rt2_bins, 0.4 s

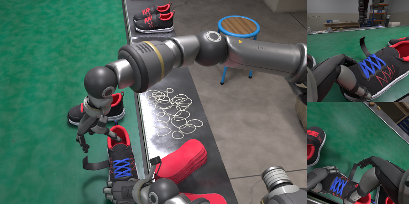R 846 -116 169, -38 9 -92, 91 -14 -39, 81, tips 13 -10 103, 20 90 104, 5 89 105, -8 33 55, -18 33 50. L 801 -74 25, 0 -62 -79, -100 0 0, 75, tips 13 5 105, 18 -82 106, 4 -83 106, -11 -87 102, -22 -80 90. Camera 773 378 788, -10 -71 -70, -99 14 0

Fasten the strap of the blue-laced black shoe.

0 149 128 98 121 108 168 0 128 128 128 128 128 128 128 128 128 128 128 128 128 128 128 128 128 128 128 128 128 65 128 128 128 128 128 128 128 128 128 128 128 128 128 128 128
